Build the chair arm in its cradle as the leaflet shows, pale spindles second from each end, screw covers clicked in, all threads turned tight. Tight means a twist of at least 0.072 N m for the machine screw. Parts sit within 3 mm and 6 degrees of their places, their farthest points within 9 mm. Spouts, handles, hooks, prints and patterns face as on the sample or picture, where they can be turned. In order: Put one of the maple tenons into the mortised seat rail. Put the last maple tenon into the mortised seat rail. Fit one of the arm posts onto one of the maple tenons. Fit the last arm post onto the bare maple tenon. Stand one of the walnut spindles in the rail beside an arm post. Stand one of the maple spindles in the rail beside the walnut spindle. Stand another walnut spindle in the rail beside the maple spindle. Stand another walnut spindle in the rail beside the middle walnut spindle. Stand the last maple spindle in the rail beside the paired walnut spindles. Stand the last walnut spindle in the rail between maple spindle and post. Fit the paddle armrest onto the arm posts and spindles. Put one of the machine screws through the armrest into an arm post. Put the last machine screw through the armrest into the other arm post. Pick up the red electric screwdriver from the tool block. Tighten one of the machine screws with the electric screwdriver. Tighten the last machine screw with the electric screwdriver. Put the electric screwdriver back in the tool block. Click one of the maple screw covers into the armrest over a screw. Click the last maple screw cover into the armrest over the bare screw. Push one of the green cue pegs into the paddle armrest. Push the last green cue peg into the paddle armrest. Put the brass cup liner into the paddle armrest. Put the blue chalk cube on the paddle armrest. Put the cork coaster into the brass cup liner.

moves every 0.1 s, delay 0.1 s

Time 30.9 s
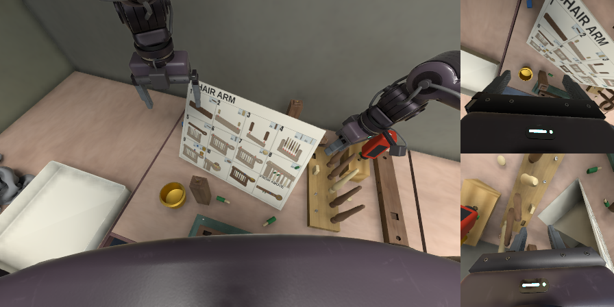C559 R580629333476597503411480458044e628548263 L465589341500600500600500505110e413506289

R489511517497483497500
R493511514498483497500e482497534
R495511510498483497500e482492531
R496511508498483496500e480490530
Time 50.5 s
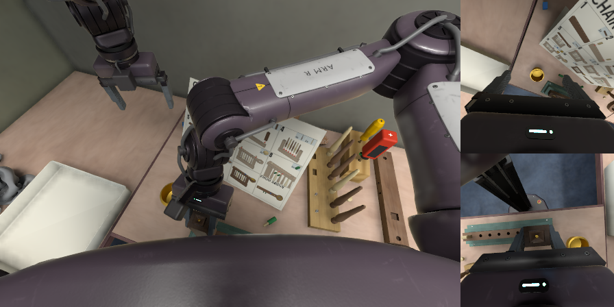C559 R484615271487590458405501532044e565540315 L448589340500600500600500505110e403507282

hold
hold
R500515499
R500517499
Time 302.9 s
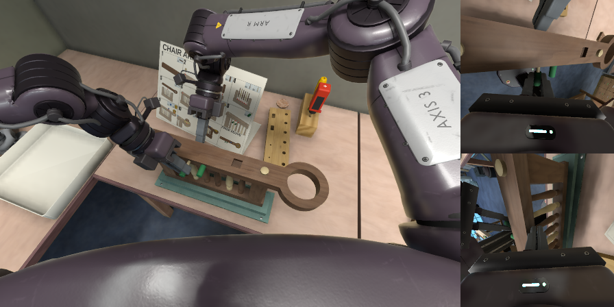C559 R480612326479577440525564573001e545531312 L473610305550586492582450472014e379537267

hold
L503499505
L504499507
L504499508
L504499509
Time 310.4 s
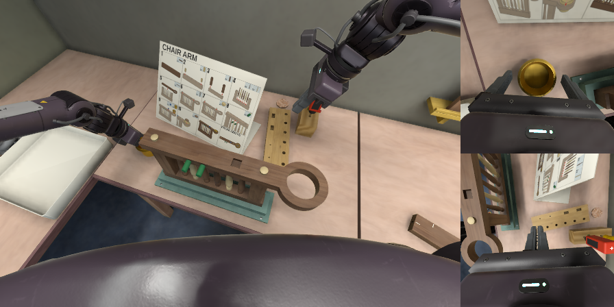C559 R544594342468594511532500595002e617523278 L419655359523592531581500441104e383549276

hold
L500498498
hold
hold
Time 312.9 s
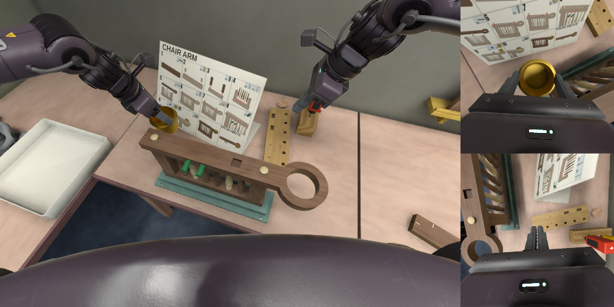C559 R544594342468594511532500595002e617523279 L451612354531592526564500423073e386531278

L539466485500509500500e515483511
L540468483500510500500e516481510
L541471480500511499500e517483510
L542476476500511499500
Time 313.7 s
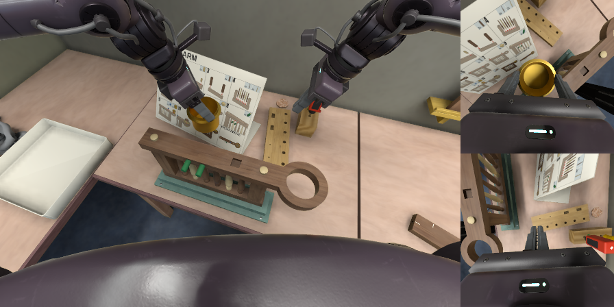C559 R544593342468594511532500595002e617523279 L487588337537592516537501407073e398518286

L543489469500513500500e526488513
L543488469500514500500e528490513
L543487470500514499500e530491512
L544487471500515499500e533490512
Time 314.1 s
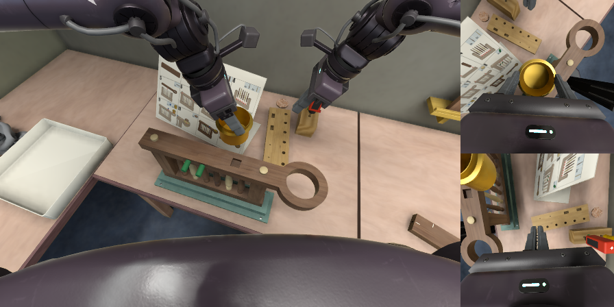C559 R544594342468594511532500595002e617523279 L507583324539592507518500402073e409514291

L544488471500516499500e536491511
L543491470500517500500e538493510
L542496468500518500500e539494508
L539503466500518500500
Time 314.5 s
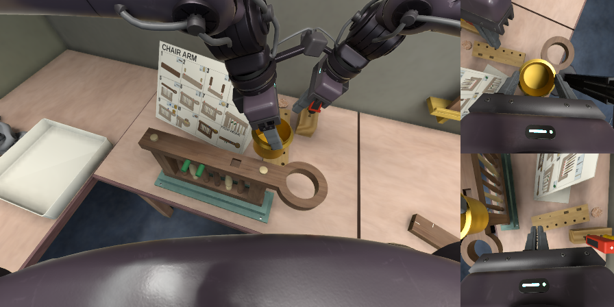C559 R544594342468594511532500595002e617523279 L527579311540592497494500400073e425509296

L535510463500517500500
L527515468501514501500
L516518479501509500500
L506515490500504500500
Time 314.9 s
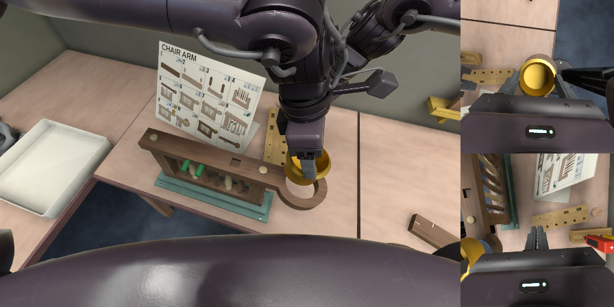C559 R543594342468594511532500595002e616523279 L543583297537592488468500405073e441509299

hold
L498500499
hold
hold
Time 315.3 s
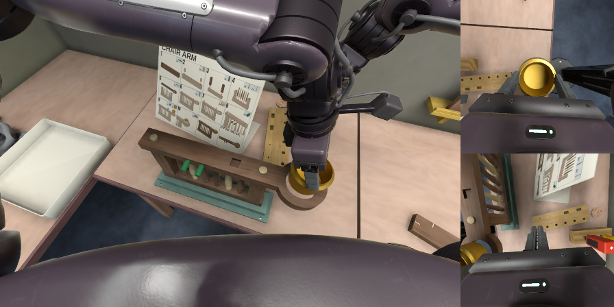C559 R543594342468594511532500595002e616523279 L545587295536592486465500406073e444511300

hold
hold
hold
hold
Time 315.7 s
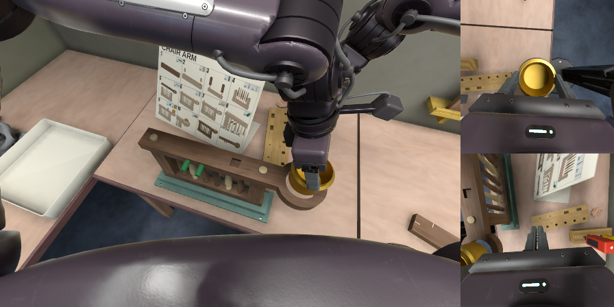C559 R543594342468594511532500595002e616523279 L545587295536592486465500406073e444511300

hold
hold
L498499498
L497499498
hold
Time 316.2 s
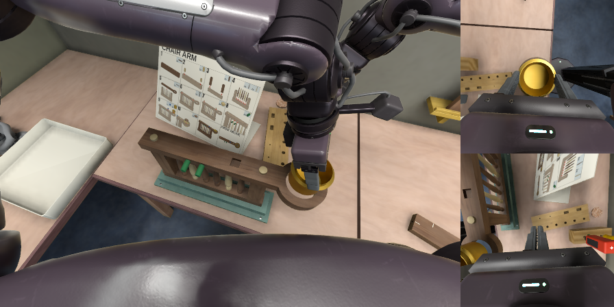C559 R543594342468594511532500595002e616523279 L545587295536592486465500406073e444511300

hold
hold
L499505499
L499511498501500501500
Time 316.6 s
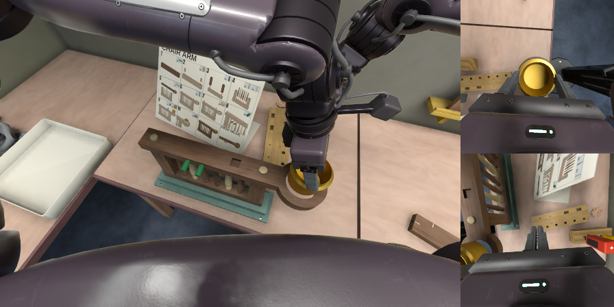C559 R543594342468594511532500595002e616523279 L544588295536592486465500406073e444511300

L499512498
L499508498500500500500
L499504499
hold
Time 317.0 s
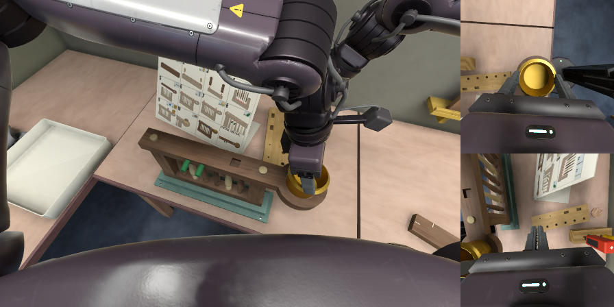C559 R543594342468594511532500595002e616523279 L544593294536593487465500406073e445513301

hold
hold
L498511498e502504502
L498524499e505509504
L499525499
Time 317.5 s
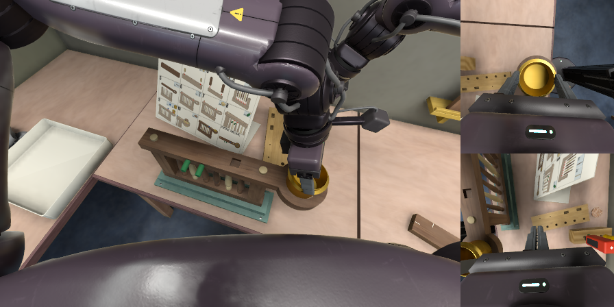C559 R543593342468594511532500595002e616523279 L544595295536593487465500406073e445513302

L499518499
L499509498
hold
hold
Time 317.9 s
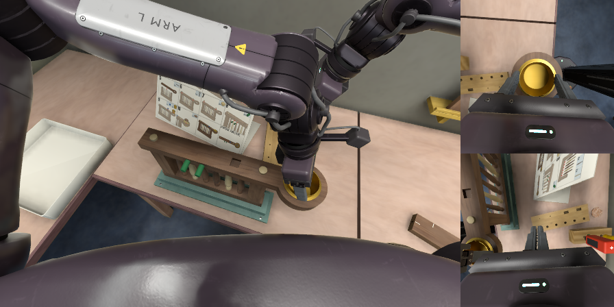C559 R543593342468594511532500595002e616523279 L544603294536592487465500406073e447517303

hold
L499500499500500500515
hold
hold
hold
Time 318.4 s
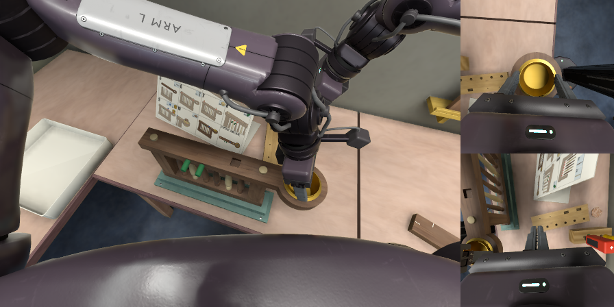C559 R543593342468594511532500595002e616523279 L544603294536592487465500406073e447517303

hold
L499499499
L498497500
L495488502
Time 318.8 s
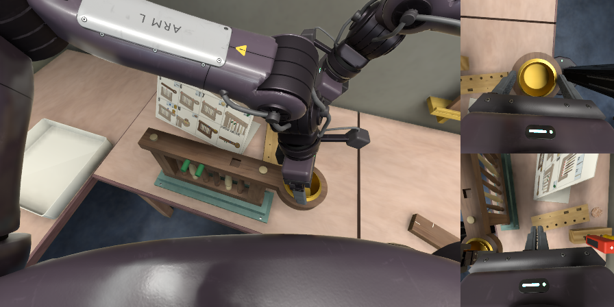C559 R543593342468594511532500595002e616523279 L544604294536592487465500406088e447517303

L490479505500499500500
L479478515500497499500
L469483527500495499500
L463488532499494499500e466496494
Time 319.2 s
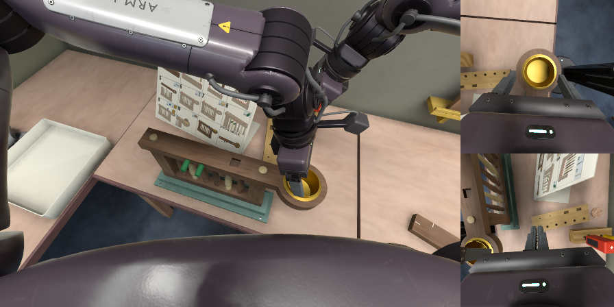C559 R543593342467594511532500595002e616523279 L540597298536592488467500406088e440515302

L463490533499494499500e467496492
L464491533500494499500
R500499498 L464492533500494499500
L463493533500494499500
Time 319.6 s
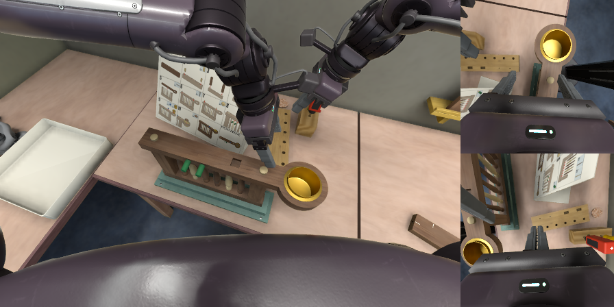C559 R544594342468594511532500595002e617523279 L524592313539592490476500403088e425513298

L463495533500494500500
L463498533500494500500
L463500533500494499500e483501492
L463501533500494499500
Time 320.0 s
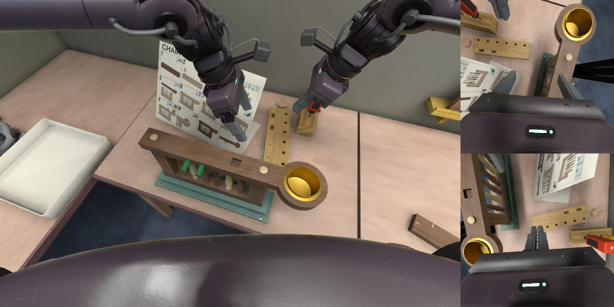C559 R544593342468594511532500595002e617523279 L508590328541591493485500401088e414515295

L464501532500495499500
L471503525500496499500
L479503517501496500500
L489501508
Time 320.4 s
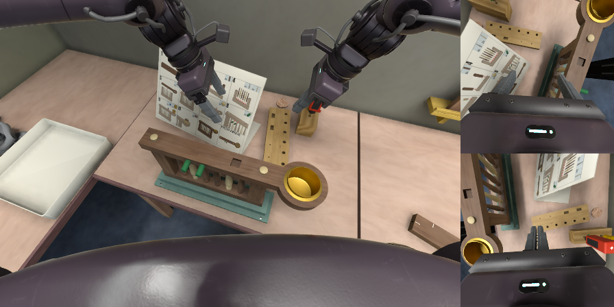C559 R544593342468594511532500595002e617523278 L493591342543590496493499400088e408516292

hold
L500499499500500500500
hold
hold
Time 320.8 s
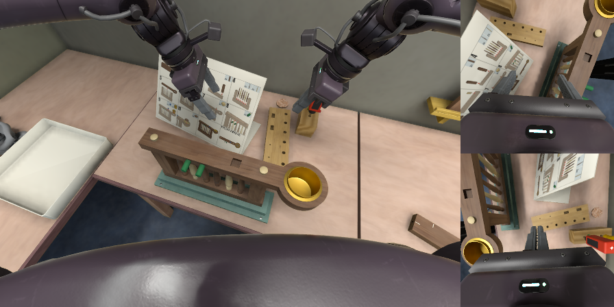C559 R544593342468594511532500595002e617523279 L490591345543590498495500400088e407516291

hold
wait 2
L500499498
hold
L500500499
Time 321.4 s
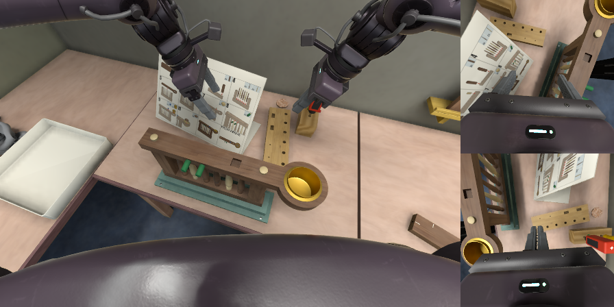C559 R544593342468594511532500595002e617523279 L491591345543590497495500400088e407516291

hold
hold
B501501500
B506503500
B514506500
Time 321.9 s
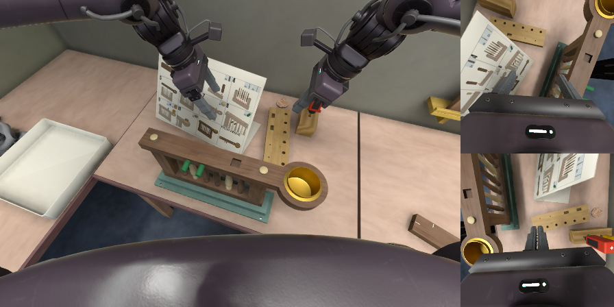C559 R544593342468594511532500595002e617523279 L491592345543590498495500400088e407516292

B522509500
B528512501
B533515501
B538517501
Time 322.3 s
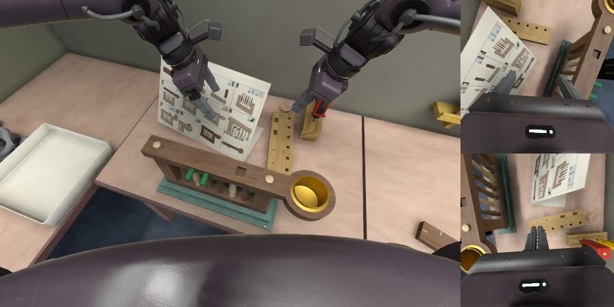C559 R543593343467594511532500595002e616523280 L490592346543590498495500400088e407517293

L499498497 B541518501
B544519501
B545520501
B546520501
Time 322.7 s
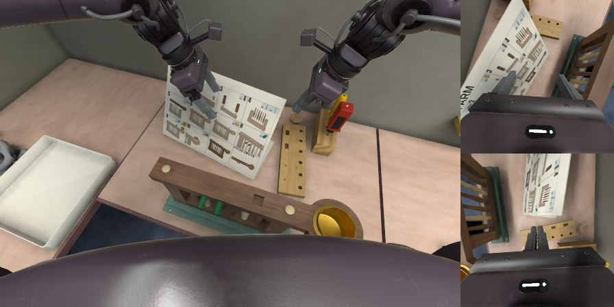C559 R544593342468594511532500595002e617523279 L491591345543590498495500400088e407516292

B545520501
B543519501
B540518501
B536516501
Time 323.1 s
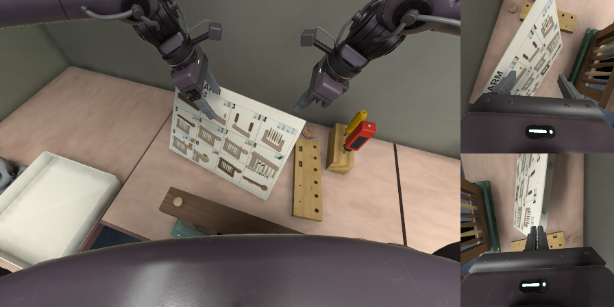C559 R544594342468594510532501595002e617523278 L491592345543590497495500400088e407516291

B531514501
B525511501
B518508501
B511505500
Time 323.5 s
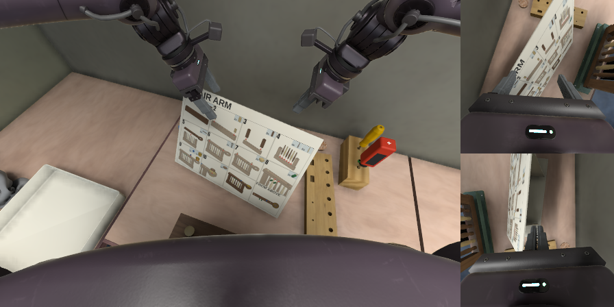C559 R544593341468594511532500595002e617523277 L491591344543590497495500400088e407516291

hold
hold
hold
hold
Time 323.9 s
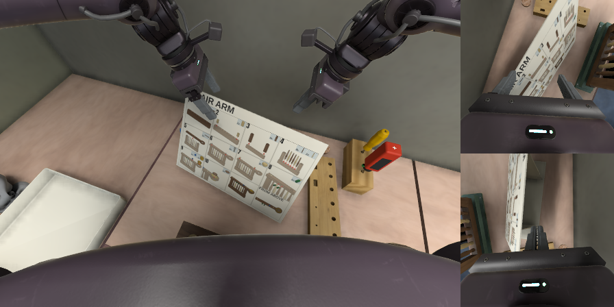C559 R544593341468594511532500595002e617523278 L491591344543590497495500400088e407516291

hold
hold
hold
hold
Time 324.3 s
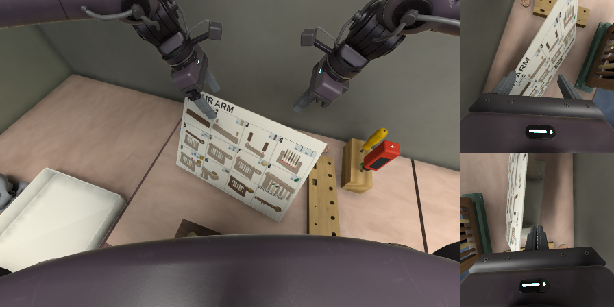C559 R544594342468594511532500595002e617523279 L491591345543590497495500400088e407516292

hold
hold
L487499506500498499460
L473499513500496499460
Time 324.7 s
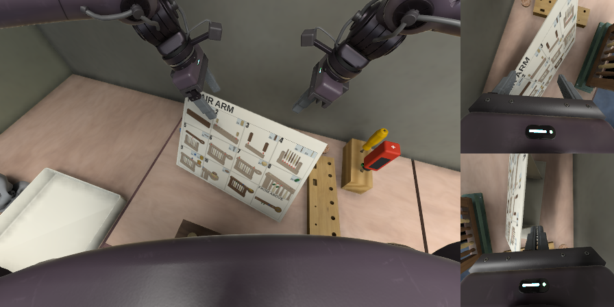C559 R544593342468594511532500595002e617523279 L491591345543590498495500400088e407516292

L461502517500494498460
L454507517500493497500
L452516515500493497500
L455524512501494498465e483514492
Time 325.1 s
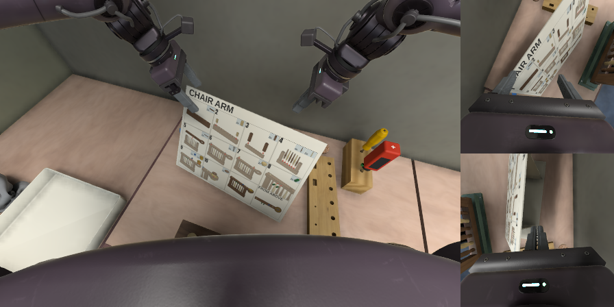C559 R544593342468594511532500595002e617523278 L475593352546589501503500400081e400519288

L462532513501494498500e489513496
L470538514500495499500e496517504
L476543516500496500500e503521511
L481546518500496500500e506524514
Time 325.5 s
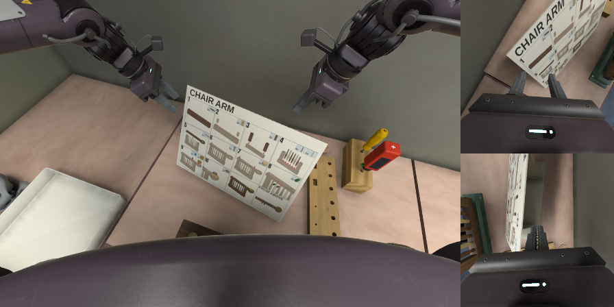C559 R544593342468594511532500595002e617523279 L459607358548588505512500401046e394526286

L485547518501497500500e510524516
L486547518501497500500e515525518
L488547518e517527519
L489547519501498501500e520529520
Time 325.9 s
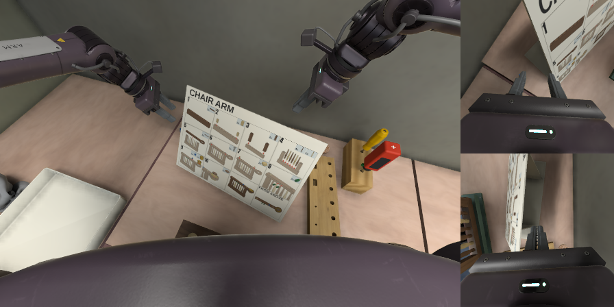C559 R544593342468594511532500595002e617523278 L451628367548587507516499401046e397536291

L491548519500497501500
L492546518500497501500
L494537515
L496527511501499501500
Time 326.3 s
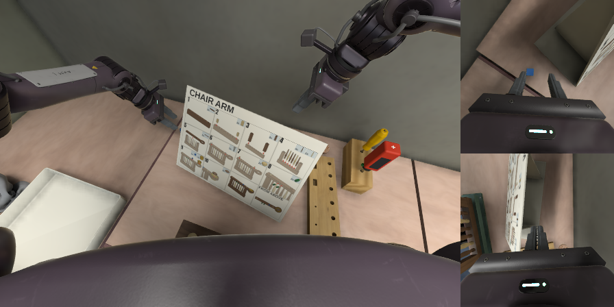C559 R544593342468594511532500595002e617523278 L446649375547588509520499402046e407550299

L498513505
hold
hold
L500499498
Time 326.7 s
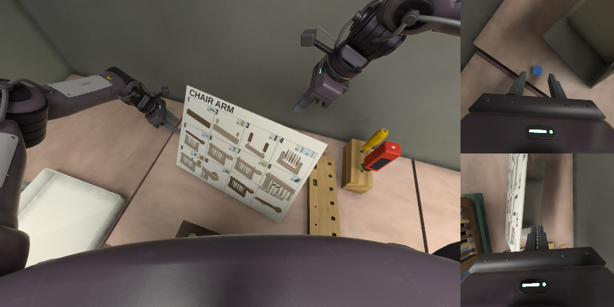C559 R544593341468594511532500595002e617523278 L445657379546588509520500402046e412556301

hold
hold
hold
hold
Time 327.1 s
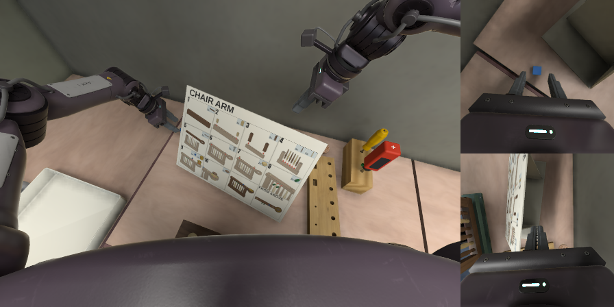C559 R544593342468594511532500595002e617523278 L445657379546588510520500402046e412556301

hold
hold
L504509499
L509519500500501500500
L511521500
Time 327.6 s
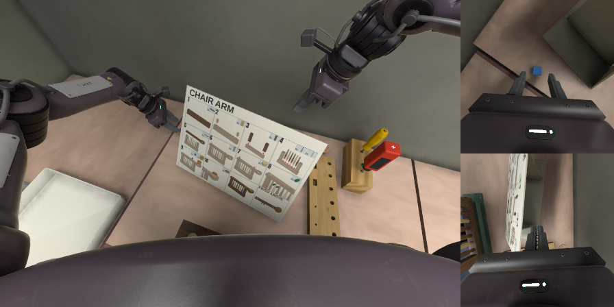C559 R544593342468594511532500595002e617523278 L446659379546588510521500402046e413558302

L509516501
L505509499
L502502498
hold
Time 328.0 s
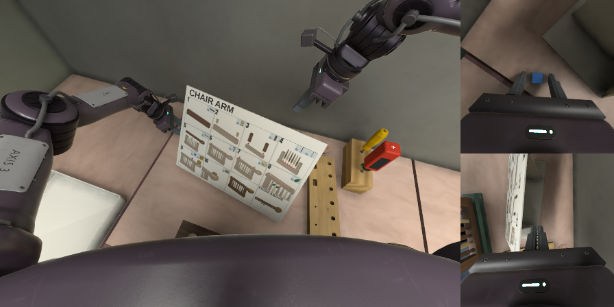C559 R544594342468594511532500595002e617523278 L449666379546588509519500402046e419564303

hold
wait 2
L500499498500500500493
hold
hold
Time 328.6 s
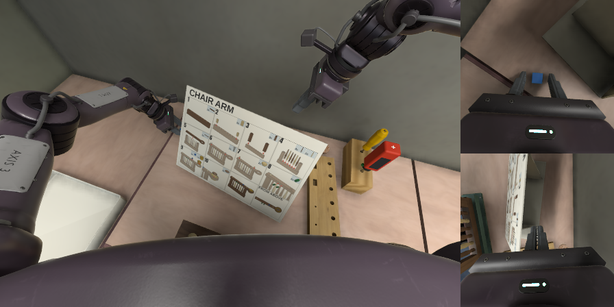C559 R544593342468594511532500595002e617523278 L450666380546588509520500402046e419564303

hold
L499498498500500500493
hold
L500499498500500500493
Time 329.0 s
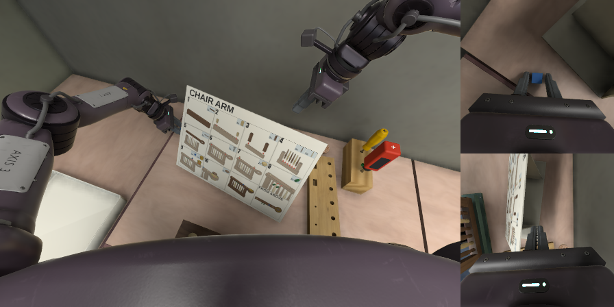C559 R544593342468594511532500595002e617523278 L450666380546588509520500402034e419564303

L500499498
L500499498500500500493
hold
L500499498500500500493
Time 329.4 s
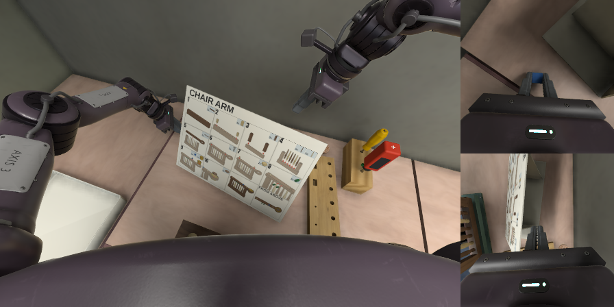C559 R544593342468594511532500595002e617523278 L449666380546588509520500402022e419564303

hold
hold
hold
L500492497
L499479495500502500500
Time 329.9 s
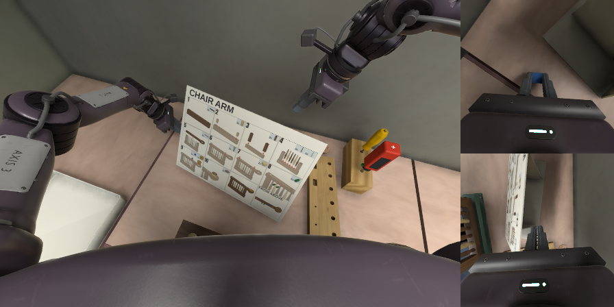C559 R544593342468594511532500595002e617523278 L449666380546588509520500402021e420564303

L497467488500506500500
L496461474500511500500
L496459464499515500500
L496460461498518499500e480472490
